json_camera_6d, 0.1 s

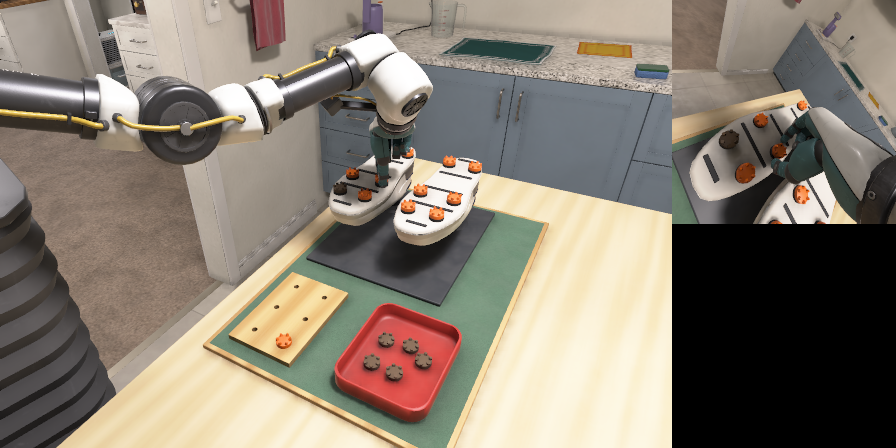R 84 -91 893, 4 83 56, -2 -56 83, 16, tips 15 25 124, 15 68 125, 7 43 73, -10 41 63, -21 39 58. Base. Camera 1445, -4 -83 -56
{"arm": {"position": [0.084, -0.091, 0.893], "rotation": [-0.999, 0.040, 0.007, -0.017, -0.558, 0.830], "gripper": 0.016, "thumb": [0.015, 0.025, 0.124], "index": [0.015, 0.068, 0.125], "middle": [0.007, 0.043, 0.073], "ring": [-0.010, 0.041, 0.063], "little": [-0.021, 0.039, 0.058]}, "base": [0.000, 0.000, 0.000]}

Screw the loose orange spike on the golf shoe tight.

{"arm": {"position": [0.084, -0.091, 0.893], "rotation": [-0.999, 0.037, 0.008, -0.014, -0.557, 0.830], "gripper": 0.014, "thumb": [0.015, 0.028, 0.124], "index": [0.015, 0.065, 0.125], "middle": [0.007, 0.043, 0.074], "ring": [-0.010, 0.040, 0.066], "little": [-0.021, 0.039, 0.058]}, "base": [0.000, 0.000, 0.000]}
